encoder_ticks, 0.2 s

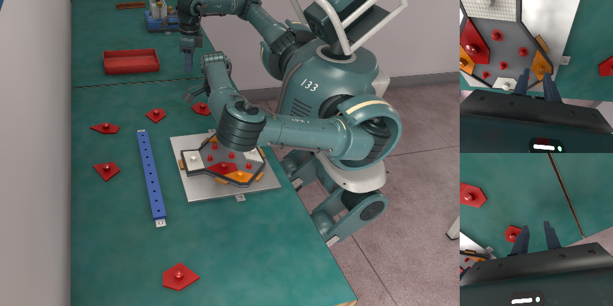R joints 137 87 -121 122 -79 103 -125, 328 -383 108, 0 0 -100, -34 -94 0, 30. L joints 103 2 -93 101 -68 85 90, 294 -75 68, -17 2 -99, -13 -99 0, 28. Torso joints 253. Base. Camera 588 813 762, -26 -72 -64, -96 28 8
3606,3034,677,3436,1150,3218,631,30,3218,2071,988,3202,1270,3010,3070,28,253,0,0,2048

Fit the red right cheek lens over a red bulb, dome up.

3606,3034,677,3436,1150,3218,631,30,3228,2166,991,3252,1267,3028,3031,28,253,0,0,2048
